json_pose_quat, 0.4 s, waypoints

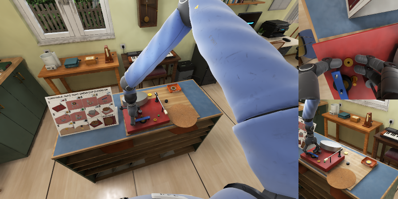R 672 40 918, 0 0 -100, 100 -10 0, 32, tips 0 -28 159, 15 26 160, -15 26 160. Base. Head -7 46. Camera 139 -13 1681, 69 -8 -72, -12 -99 0
{"arm": {"position": [0.672, 0.040, 0.918], "rotation": [0.000, -0.741, -0.671, 0.001], "gripper": 0.032, "thumb": [0.000, -0.028, 0.159], "index": [0.015, 0.026, 0.160], "middle": [-0.015, 0.026, 0.160]}, "base": [0.000, 0.000, 0.000], "head": [-0.118, 0.799]}

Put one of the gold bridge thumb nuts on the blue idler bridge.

{"arm": {"position": [0.672, 0.041, 0.917], "rotation": [-0.002, -0.738, -0.675, -0.002], "middle": [-0.015, 0.027, 0.160]}}
